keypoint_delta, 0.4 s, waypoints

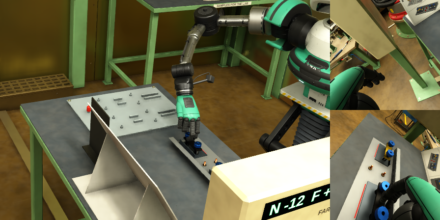R 191 976 1583, 0 100 1, 30 1 -96, 28, tips 15 25 124, 23 68 125, 6 68 125, -10 41 61, -22 40 55. L 700 789 1142, 0 100 0, 78 0 62, 96, tips 15 12 123, 21 -106 124, 4 -106 125, -13 -107 122, -28 -104 102. Base. Camera 1018, 5 49 87, 99 -11 0

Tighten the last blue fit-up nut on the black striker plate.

R500500500475501470527500527t500503500i500497500m500497501r500499505l501498504 L500500500 B500500500
